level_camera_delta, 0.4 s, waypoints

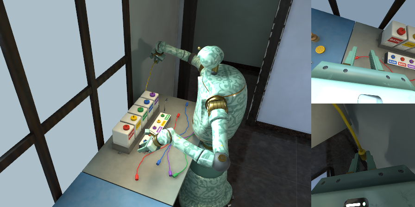R 20 1010 2026, -18 86 49, -80 -41 43, 19. L -64 1082 1080, -69 68 26, 35 0 94, 38. Base. Camera 1346, 1 58 81, 100 -1 0

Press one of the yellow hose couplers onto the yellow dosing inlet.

R530337514503493548482 L500500500 B500500500
